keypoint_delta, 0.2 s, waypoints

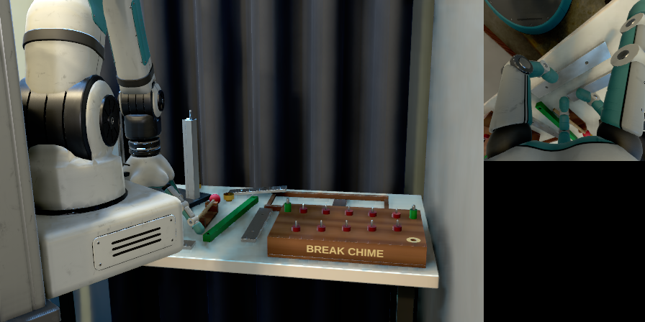R -191 409 1091, 0 100 1, 22 -1 98, 41, tips 0 -29 132, 111 -36 131, 17 23 133, -17 23 133, -113 -36 129. Base. Camera 448, -1 25 97, 100 2 0

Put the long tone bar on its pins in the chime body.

R500523502498500496499500505t500500500i502499498m500500500r500500500l500500500 B499500500
